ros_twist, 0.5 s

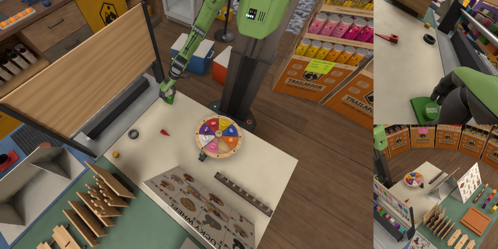R 390 -318 31, 0 0 -100, 86 -50 0, 38, tips 15 20 125, 24 72 126, 6 72 125, -10 40 66. Base. Camera 839 143 849, -36 -29 -89, -52 85 -6

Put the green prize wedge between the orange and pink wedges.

twist: {linear: {x: 0.000, y: 0.000, z: -0.012}, angular: {x: 0.00, y: 0.00, z: 0.02}}
gripper: {position: 0.019}
thumb: {thumb_x: 0.000, thumb_y: 0.014, thumb_z: 0.000}
index: {index_x: 0.000, index_y: -0.020, index_z: 0.000}
middle: {middle_x: 0.000, middle_y: -0.016, middle_z: 0.000}
ring: {ring_x: 0.000, ring_y: 0.000, ring_z: 0.000}
cmd_vel: {linear: {x: 0.000, y: 0.000}, angular: {z: 0.000}}
